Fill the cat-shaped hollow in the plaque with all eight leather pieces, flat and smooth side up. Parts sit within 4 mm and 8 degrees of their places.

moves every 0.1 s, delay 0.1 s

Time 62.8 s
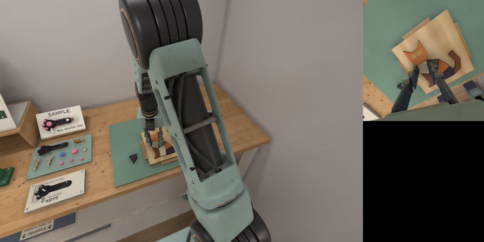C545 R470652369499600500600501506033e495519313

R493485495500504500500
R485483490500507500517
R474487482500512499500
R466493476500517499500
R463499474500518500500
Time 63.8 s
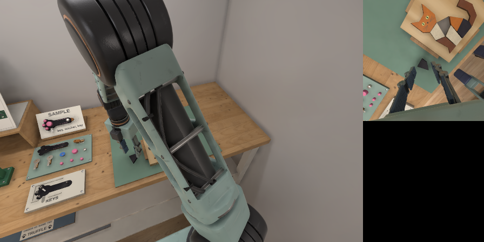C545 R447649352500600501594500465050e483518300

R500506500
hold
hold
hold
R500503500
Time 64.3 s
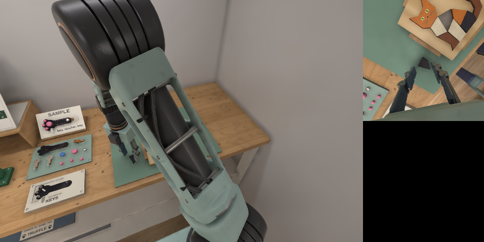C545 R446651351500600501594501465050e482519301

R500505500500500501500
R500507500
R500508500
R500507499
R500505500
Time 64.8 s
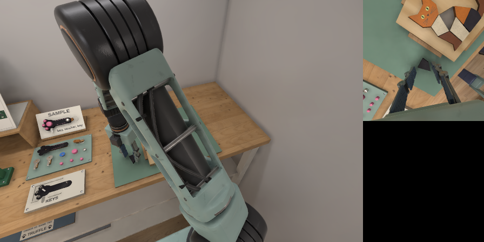C545 R446654351499600501594501465050e481520303

R500502500
hold
hold
hold
R500500500500500500482
hold
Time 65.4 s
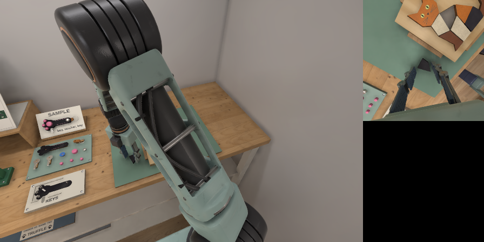C545 R446655351499600501594501465050e481520303

hold
hold
hold
hold
R500495500500500500496
R501488501500501500500
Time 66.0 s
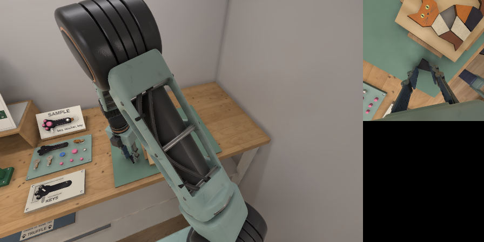C545 R446655351499600501594501465036e481520303

R506479504500504500500
R514475508499508500500
R528479517499515500500
R539487525500523500500
R546495528500526499500
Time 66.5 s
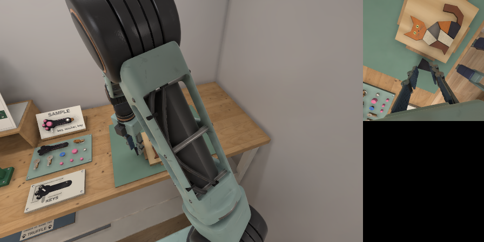C545 R455644357499600500586501449036e487516300

R546499528500526499500
R539505524500522499500
R530509518500517499500
R517512510501510499500
R507511504501504500500
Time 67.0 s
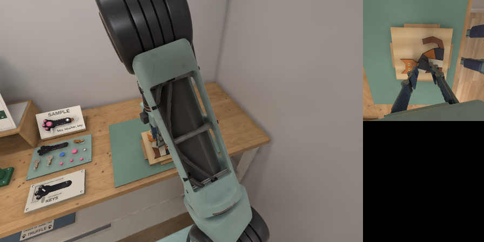C545 R475647370499600500559501419036e491518307

R501507501
hold
R500500500
hold
hold
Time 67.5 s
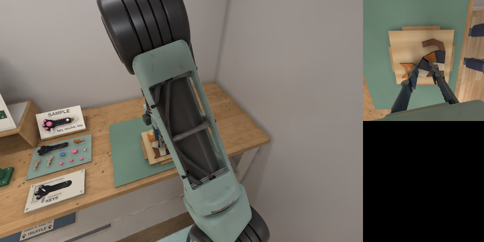C545 R476649370499600501558501419036e491518308

hold
R500501500
R500502501
R500503501
R500504500
R500503499
R500503499
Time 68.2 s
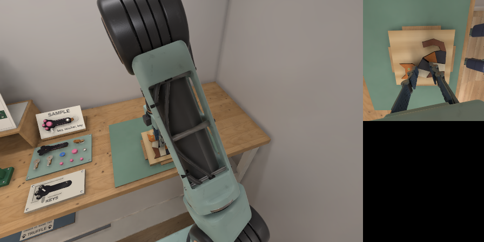C545 R476650370499600501558501419036e490519309

R500502499
R500502499
hold
hold
hold
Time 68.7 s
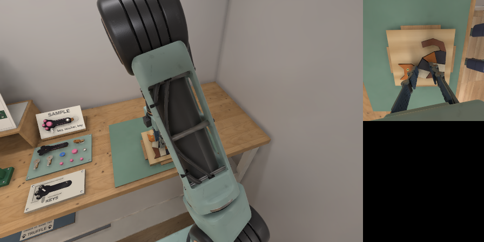C545 R476651370499600501558501419036e490519309

R500500500500500500510
R500500500500500500504
hold
hold
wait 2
R500495500
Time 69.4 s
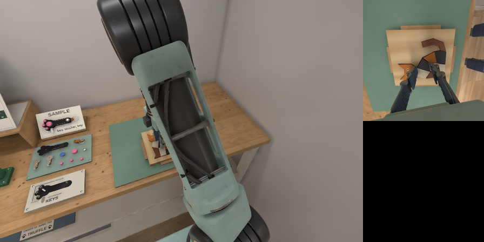C545 R476651370499600501558501419040e490519309

R500487500
R500475500
R500465501500500500540
R499455501
R499450500
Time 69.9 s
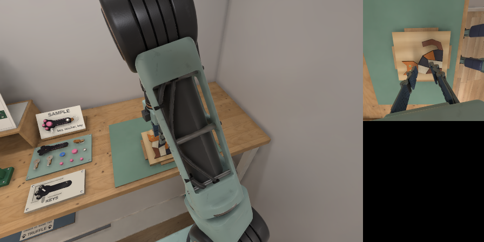C545 R476641370499600501558501419041e493515304

R500451500
R500458499
R500470500
R500483501
R500493501
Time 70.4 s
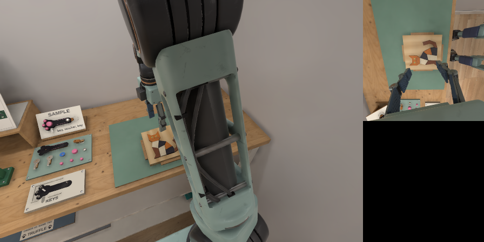C545 R476617370499600501558501419080e501509294

hold
hold
hold
hold
hold
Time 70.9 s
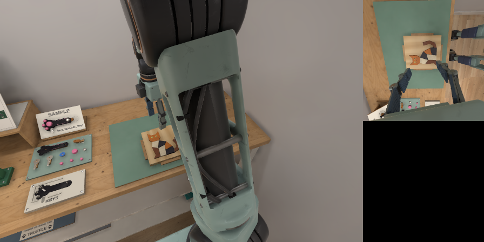C545 R476616370499600501558501419080e501509294

hold
hold
hold
hold
hold
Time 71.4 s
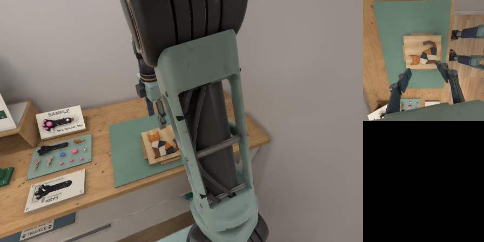C545 R476616370499600501558501419080e501509294

done
